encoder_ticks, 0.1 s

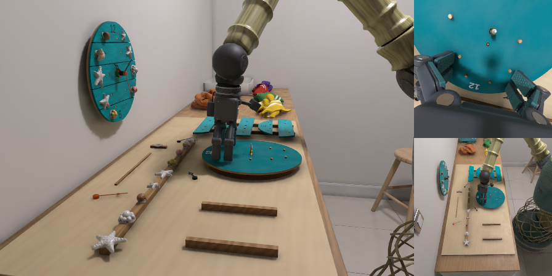R joints 142 15 26 113 -45 -42 61, 680 -106 41, 5 -2 -100, 21 98 0, 110. Torso joints 472. Base. Camera 775 708 317, -6 -96 -28, -100 6 -1
3667,2214,2348,3337,1536,1568,2741,110,472,0,0,2048

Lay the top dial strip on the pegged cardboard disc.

3668,2215,2349,3337,1537,1566,2740,110,472,0,0,2048
